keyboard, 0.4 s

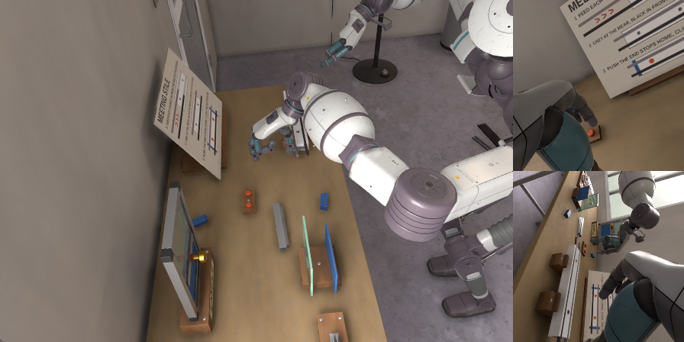R 169 822 1330, -69 71 11, -30 -16 -94, 47, tips 22 11 154, 22 104 155, 9 55 93. L -41 903 955, 3 100 1, 98 -3 21, 57, tips 21 -4 154, 22 -107 155, 9 -54 93. Base. Camera 1024, -7 71 70, 100 10 0

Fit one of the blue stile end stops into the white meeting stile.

L> a82 r1 s57 q6 x8 thumb 0 -2 0 index 0 3 0 middle 0 0 1
